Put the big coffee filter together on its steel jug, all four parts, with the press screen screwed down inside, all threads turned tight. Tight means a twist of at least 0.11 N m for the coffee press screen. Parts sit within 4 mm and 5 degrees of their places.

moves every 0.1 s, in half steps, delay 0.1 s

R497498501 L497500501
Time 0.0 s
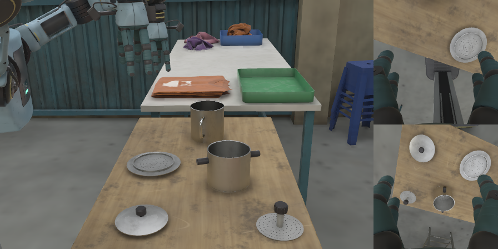C521 R470547468500600500472500596112t519434631i519566631m481566631r481434631e418505413 L476568565500600500529500404112t519566631i519434631m481434631r481566631e410525603

B503500498
B512498494
B523497488
B534495482
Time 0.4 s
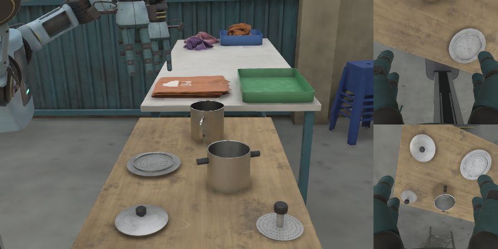C521 R473546467500600500473500596112t519434631i519566631m481566631r481434631e422505413 L480568564500600500527500404112t519566631i519434631m481434631r481566631e416525603

B542494477
B549492474
B551492472
B551492472
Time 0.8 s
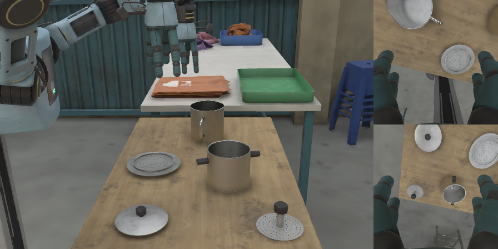C521 R491547461500600500481500598112t519434631i519566631m481566631r481434631e434505411 L505569557500600500520500402112t519566631i519434631m481434631r481566631e443525600

B548492474
B543493477
B534495481
B524497487
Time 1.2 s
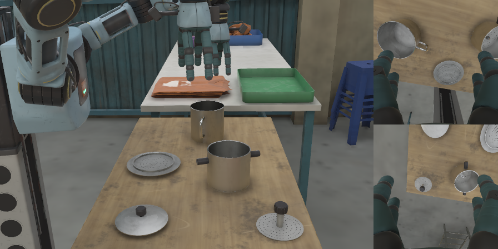C521 R507547454500600500488500599112t519434631i519566631m481566631r481434631e446505408 L528569549500600500513500401112t519566631i519434631m481434631r481566631e468525597

B512498493
hold
hold
hold
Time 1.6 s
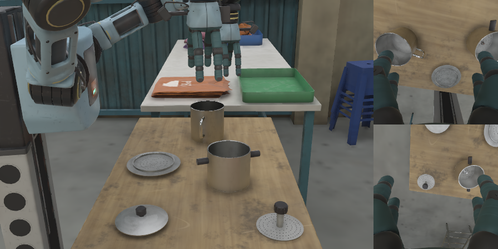C521 R508547452500600500489500599112t519434631i519566631m481566631r481434631e447505407 L530568547500600500511500401112t519566631i519434631m481434631r481566631e472525596

hold
hold
hold
hold
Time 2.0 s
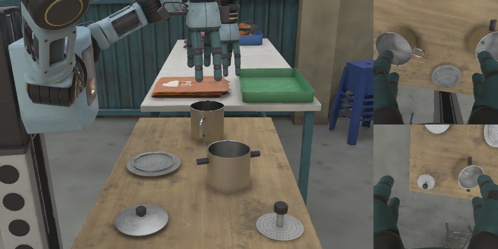C521 R508547453500600500489500599112t519434631i519566631m481566631r481434631e448505407 L531569547500600500512500401112t519566631i519434631m481434631r481566631e472525596

R494498501 L494496501
hold
hold
hold
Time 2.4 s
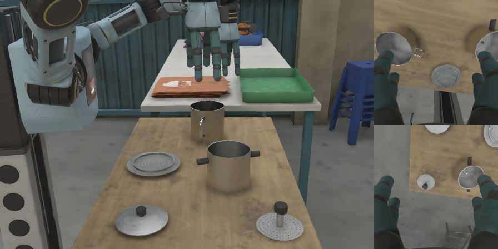C521 R508547453500600500489500599112t519434631i519566631m481566631r481434631e448505407 L530568547500600500512500401112t519566631i519434631m481434631r481566631e472525596

hold
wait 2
Lt500506498i500494498m500494498r500505498
Lt500515492i500485492m500485492r500515492
Lt500523486i500476486m500476486r500524486
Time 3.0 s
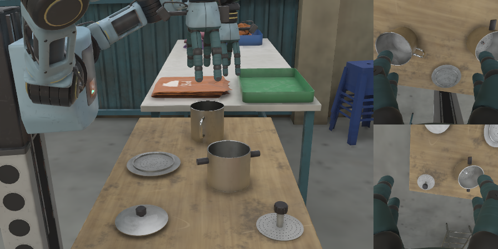C521 R508547453500600500489500599112t519434631i519566631m481566631r481434631e448505407 L530568547500600500512500401112t519569630i519432630m481432630r481568630e472525596

Lt500523484i500477484m500477484r500524484
Li500483487m500483487r500517487
hold
hold
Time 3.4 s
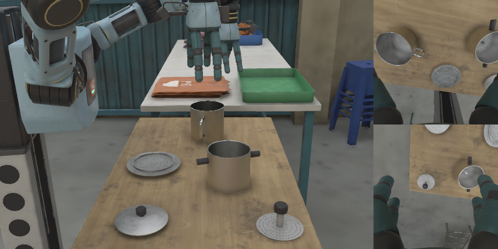C521 R508547453500600500489500599112t519434631i519566631m481566631r481434631e448505407 L530568547500600500512500401112t519594614i519407614m481407614r481593614e472525596

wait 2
R498498496
R501496484501500498500
R501496465503502495500e483506486
R502494444506502494500e471512479
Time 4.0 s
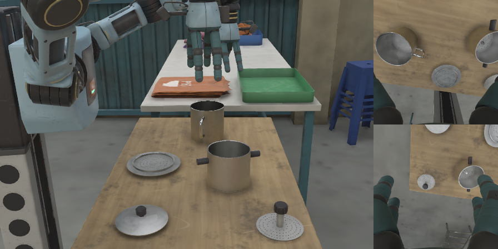C521 R508547452500600500489500599112t519434631i519566631m481566631r481434631e447505407 L530568547500600500512500401112t519595613i519405613m481405613r481594613e472525596

R501494425508502491500e460518470
R500498407511500490500e454528461
R498506395515498488500e448538455
R495518385518494487500e444550450
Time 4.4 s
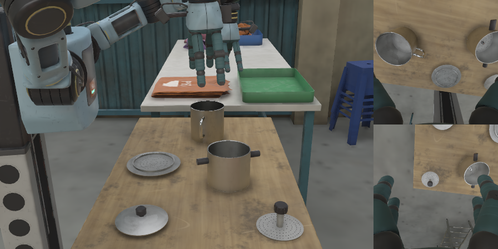C521 R509546439505600506489495599112t519434631i519566631m481566631r481434631e439510400 L530568547500600500512500401112t519595613i519405613m481405613r481594613e472525596

R492532383520490487500e445564448
R490548389522484488500e452578448
R491568402522476488500e463590450
R497586422525466487500e477600454
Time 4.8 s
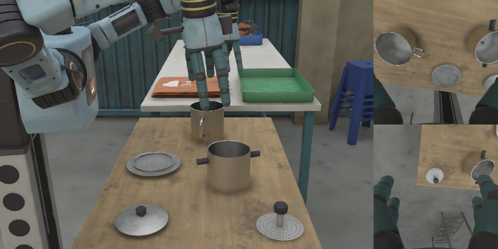C521 R509552421511597519483483597112t519434631i519566631m481566631r481434631e431522391 L530568547500600500512500401112t519595613i519405613m481405613r481594613e472525596

R505600451523456486500e494606461
R515610484524446485500e513608468
R525612516520436484500e534606477
R536610547515426481500e557600484
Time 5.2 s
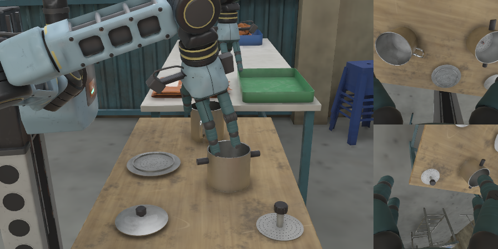C521 R510565412513593534463473589112t519434631i519566631m481566631r481434631e429535386 L530568547500600500512500401112t519595613i519405613m481405613r481594613e472525596

R543600575508420479500e576584496
R547586594502414478500e587568508
R546572603496410476500e594544517 Le501502498
R543558603490408475500e596522524 Le503504499
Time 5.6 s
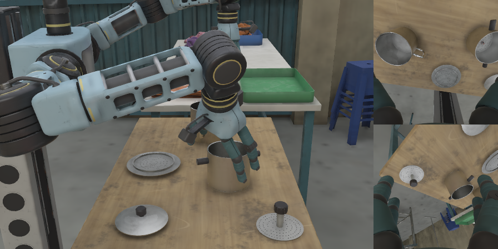C521 R517584424503589545422474557112t519434631i519566631m481566631r481434631e443552386 L530568547500600500512500401112t519595613i519405613m481405613r481594613e472525596

R540542597481408474500e595498530 Le504506498
R538530586474410474500e591478536
R532520565468418475500e576464537
R528512546467426477500e563450535
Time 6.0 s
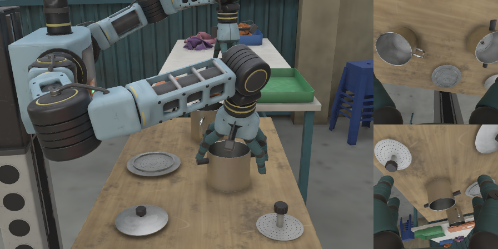C521 R524591439495593536401489513112t519434631i519566631m481566631r481434631e458550391 L530568547500600500512500401112t519595613i519405613m481405613r481594613e472525596

R525504528465434480500e551444535
R523496512466444483500e541444533 Le500496496
R519492500466452486500e531446529
R516488494470460488500e523454524
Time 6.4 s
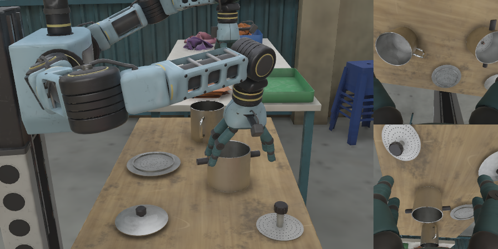C521 R528592443496599516403499477112t519434631i519566631m481566631r481434631e465541396 L530568547500600500512500401112t519595613i519405613m481405613r481594613e472525596

R514488490475470491500e516462520
R509490489481478493500e511468516
R505492492487486494500
hold
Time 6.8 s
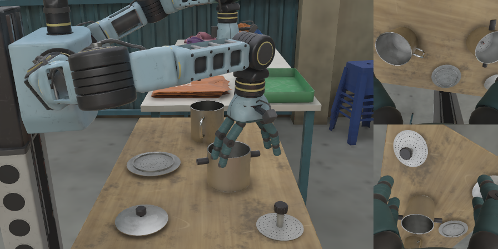C521 R530591441499600503407500462112t519434631i519566631m481566631r481434631e467537398 L530568547500600500512500401112t519595613i519405613m481405613r481594613e472525596

hold
hold
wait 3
R495498504
R495496504
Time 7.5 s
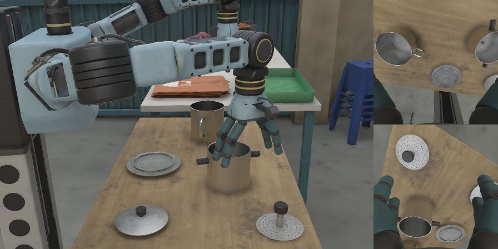C521 R531591440500600500409500459112t519434631i519566631m481566631r481434631e466535398 L530568547500600500512500401112t519595613i519405613m481405613r481594613e472525596

hold
hold
hold
R499498502500454500500t500506500i500494500m500494500r500506500 L489506498t500493505i500507505m500507505r500493505
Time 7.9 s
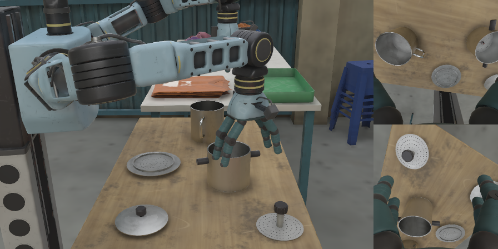C521 R531590441500600500409500459112t519434631i519566631m481566631r481434631e466535398 L530568547500600500512500401112t519595613i519405613m481405613r481594613e472525596

R499500502500414500500t500512500i500488500m500488500r500512500 L477516495t500486509i500514509m500514509r500487509
R506508502500414500500t500512500 L458532488i500513508m500513508
R517518504500440500500t500511500i500489500m500489500r500511500 L443546482t500489507i500511506m500511506r500490506
R536536504500464500500t500511500i500489500m500489500r500511500 L423562475t500496502i500504501m500504501r500492504
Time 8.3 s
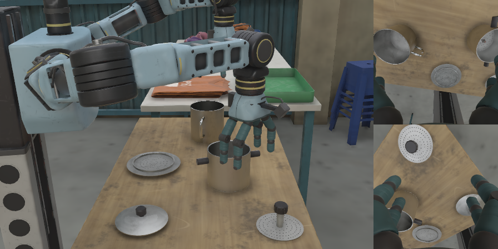C521 R532592441500600500432500427091t519447631i519554631m481554631r481446631e467537399 L525572545500600500512500401112t519581622i519418622m481418622r481583621e471526599

R554554504500470500500t500511500i500489500m500489500r500511500 L411574469t500496502i500504502m500504502r500498500
R569574504498470499500t500511500i500489500m500489500r500511500e556510545 L403582466t500498501i500503502m500503502r500496502
R578586505498466499500t500511500i500489500m500489500r500511500e561518553 L399584464t500496503i500504503m500504503r500493504
R571586505499468497500t500511500i500489500m500489500r500511500e557520553 L399584464t500499501i500502502m500502502r500498502
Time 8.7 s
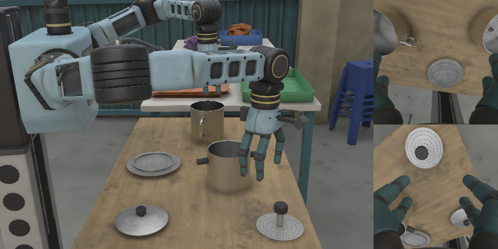C521 R540600441499600500444500417069t519459631i519543632m481543632r481457632e473538403 L513583541501600500512500401112t519577624i519422623m481422623r481579623e469528603

R559578504499472497500t500511500i500489500m500489500r500511500e548526547 L397586465t500494503i500509504m500509504r500491504
R539560501499480497500t500510500i500489500m500489500r500511500 L398586466t500501499i500499500m500499500r500502499
R523542501499486497500t500505500i500495500m500495500r500505500 L398586463i500499499m500499499
R512522500t500504499i500495499m500495499r500505499 L399588464e517518485
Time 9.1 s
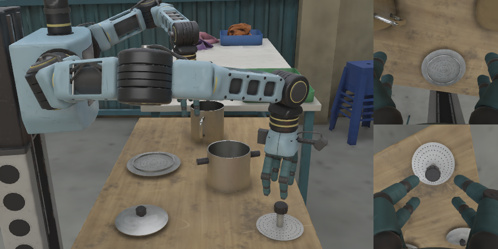C521 R550613442499600500458499409043t519472632i519531632m481531632r481469632e482542411 L495599534501600500512500401112t519575625i519425625m481425625r481575626e470532605

Rt500504499i500495499m500495499r500505499 L401588465i500498499m500498499
Rt500508498i500488497m500488497r500512497 L404588468
R499500502t500502499i500496499m500496499r500504499 L411586469
Rt500498500i500500501m500500501r500500501 L422578474
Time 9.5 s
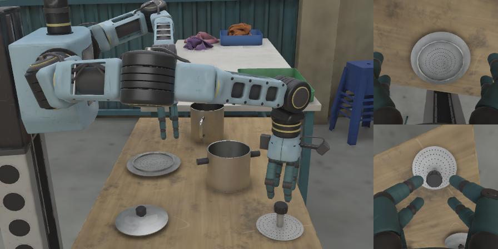C521 R551614442500600500459500409031t519477630i519524630m481524630r481476630e482542412 L482612529500600500512500401112t519577624i519423624m481423624r481577625e472534602

Rt500496501i500504501m500504501r500496501 L436568478
Rt500497501i500503501m500503501r500497501 L452552486
L468536491
L482520495
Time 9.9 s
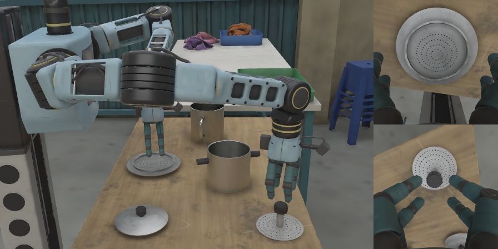C521 R551615442500600500459500409036t519474631i519526631m481526631r481474631e482542412 L472623525500600500512500401112t519577624i519423624m481423624r481577625e477539596

hold
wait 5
L498498503
hold
hold
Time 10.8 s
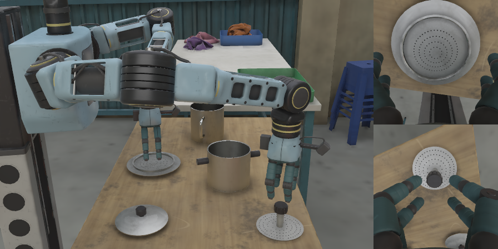C521 R551615442500600500459500409036t519474631i519526631m481526631r481474631e482542412 L471624525500600500512500401112t519577624i519423624m481423624r481577625e477540595

hold
L497506501
L497514501
L499526502
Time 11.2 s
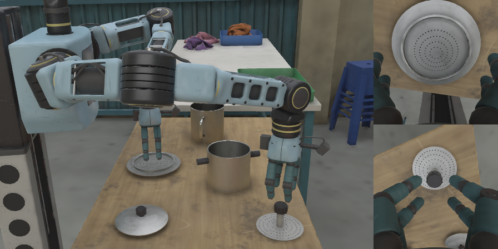C521 R551615442500600500459500409036t519474631i519526631m481526631r481474631e482542412 L471625525500600500512500401112t519577624i519423624m481423624r481577625e477541595

L499536502
L499544502
L499548502e508522484
L497544501
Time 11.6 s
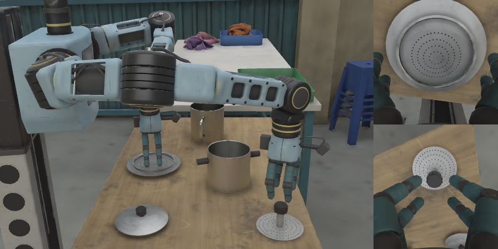C521 R551615442500600500459500409036t519474631i519526631m481526631r481474631e482542412 L471632525500600500511500401112t519577624i519423624m481423624r481577625e478544594

L497536501
L497524501
L499516502
hold
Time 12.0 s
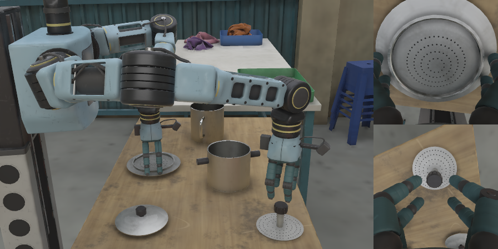C521 R551614442500600500459500409036t519474631i519526631m481526631r481474631e482542412 L471636525500600500511500401112t519577624i519423624m481423624r481577624e479546592

hold
hold
L499504502t500496503i500506504m500506504r500494504
L499502502t500489507i500512507m500512507r500488507
hold
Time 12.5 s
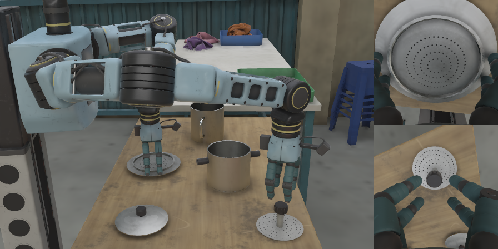C521 R551615442500600500459500409036t519474631i519526631m481526631r481474631e482542412 L471636525500600500511500401112t519576625i519423625m481423625r481577625e479546592

L499502502t500487506i500514506m500514506r500486506
Lt500486504i500515504m500515504r500485504
Lt500494503i500507503m500507503r500493503
L498506503t500489504i500516506m500516506r500485506
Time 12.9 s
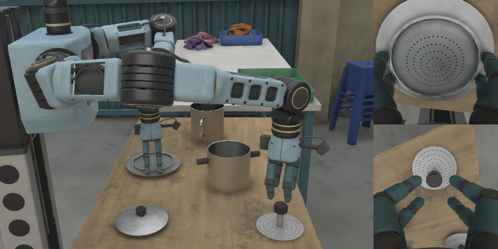C521 R551615442500600500459500409036t519474631i519526631m481526631r481474631e482542412 L471635525500600499511499401112t519569629i519430628m481430628r481569629e479546593

L499504502t500482506i500527508m500526508r500475507
Lt500479506i500531508m500530508r500470507
L499506502r500472506
L498500503m500528506
L498490503
L497466508
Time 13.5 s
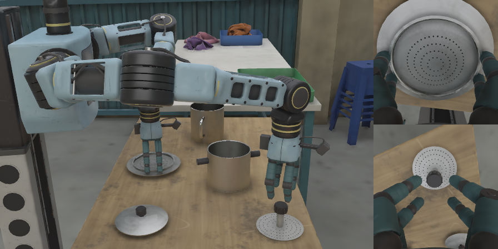C521 R551615442500600500459500409036t519474631i519526631m481526631r481474631e482542412 L471635525500600499511499401112t519568630i519431629m481432630r481567630e479545593

L497438512
L497410527
L500392540
R496498502 L506386561
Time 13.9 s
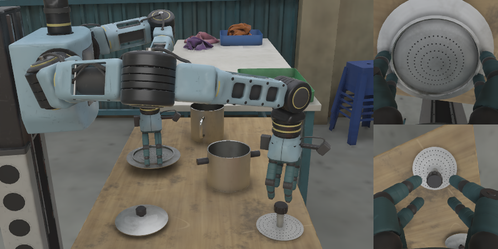C521 R551615442500600500459500409036t519474631i519526631m481526631r481474631e482542412 L471627526500600500512500401112t519568630i519432629m481433630r481567630e477541596

L513388577
L523398593
L536410604
L552424609e406490587
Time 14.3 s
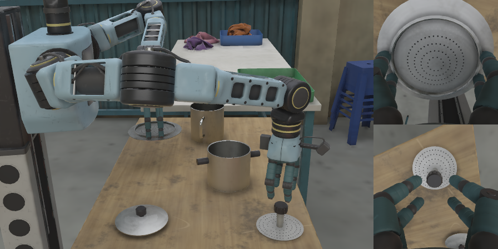C521 R551615442500600500459500409036t519474631i519526631m481526631r481474631e482542412 L473610537500600499512499401112t519568630i519432629m481433630r481567630e466533611

L564438612e413500573
L577450611e428508556
L588462608
L598474603
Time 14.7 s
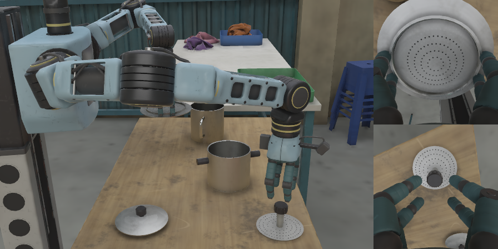C521 R551614442500600500459500409036t519474631i519526631m481526631r481474631e482542412 L484598557500600499511499401112t519568630i519432629m481433630r481567630e449534626

L606484598
L608496590
L608506581
L596516566
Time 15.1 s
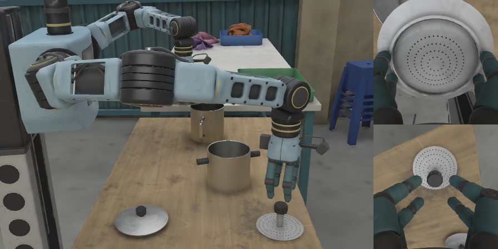C521 R551614442500600500459500409036t519474631i519526631m481526631r481474631e482542412 L501596572499600499511499401112t519568630i519432629m481433630r481567630e449536627

L581524552
L557524537
L537520524t499480505m501526506
L520512513
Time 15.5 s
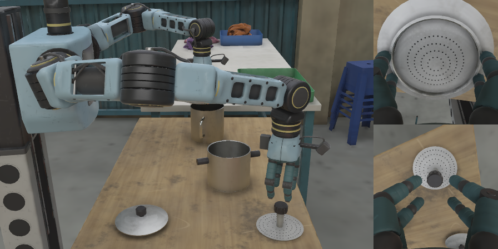C521 R551615442500600500459500409036t519474631i519526631m481526631r481474631e482542412 L514599580499600499511500401112t519568630i519432629m481433630r481567630e452538625

L508506505
hold
L498500499501500498500
hold
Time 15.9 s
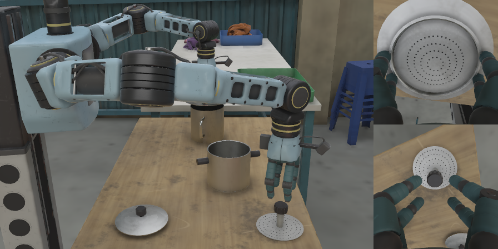C521 R551614442500600500459500409036t519474631i519526631m481526631r481474631e482542412 L516600581500600500512500401112t519567630i519431629m481432630r481566630e453539625

L497498501
L497500501
L497502501
L497506501e502494497
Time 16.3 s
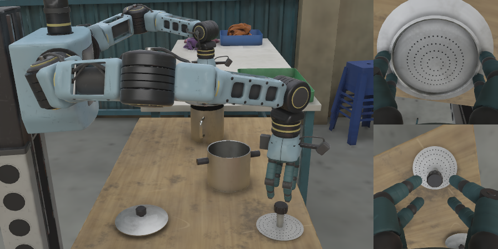C521 R551614442500600500459500409036t519474631i519526631m481526631r481474631e482542412 L516601581500600500512500401112t519567630i519431629m481432630r481566630e453539625

L497510501
L498514499t499480505i501530506m501526506r501475505
L496516500
L496518500
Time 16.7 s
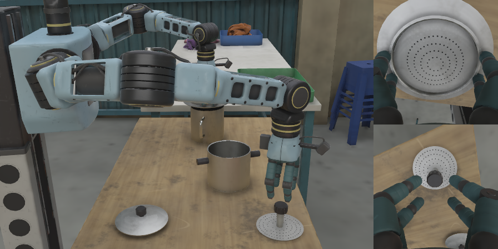C521 R551614442500600500459500409036t519474631i519526631m481526631r481474631e482542412 L516603581500600500512500401112t519567630i519431629m481432630r481566630e453538625

L497518501
L497516501
L498514499
L498512499
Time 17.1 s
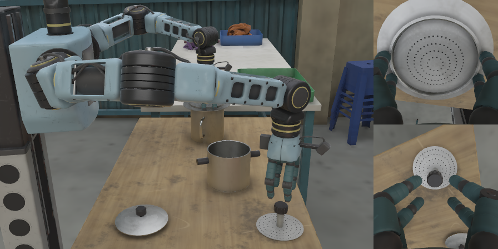C521 R551614442500600500459500409036t519474631i519526631m481526631r481474631e482542412 L516606581500600500512500401112t519567630i519431629m481432630r481566630e453539625

L497510501
L497506501
hold
hold
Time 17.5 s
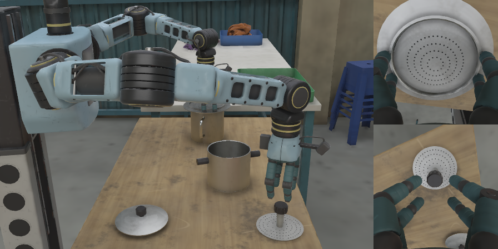C521 R551614442500600500459500409036t519474631i519526631m481526631r481474631e482542412 L516607581500600500512500401112t519567630i519431629m481432630r481566630e453540625

hold
hold
hold
hold
L498502499
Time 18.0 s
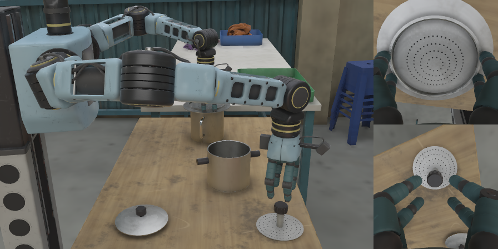C521 R551614442500600500459500409036t519474631i519526631m481526631r481474631e482542412 L516607581500600500512500401112t519567630i519431629m481432630r481566630e453540625

hold
Lt499488504i501518506m501516505r501486504
L498500499t500498501i500503501m500503501r500498501
L497498498t500502500i500498499m500498499r500502500
Lt500504499i500497498m500497498r500504499
L497496498t500509495i500493495m500493495r500510495
L498492499t500512492i500488492m500488492r500513492
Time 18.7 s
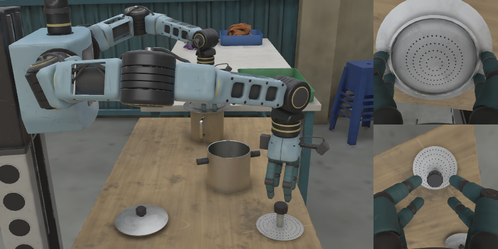C521 R551614442500600500459500409036t519474631i519526631m481526631r481474631e482542412 L516607581500600500512500401112t519571629i519426627m481428627r481570629e453540625

L500484493t500509494m500490493
L501474479t500503497i500497498m500497498r500505496
L504468460500498500500t500499500i500503502m500501501r500500499
L507464433m500503502
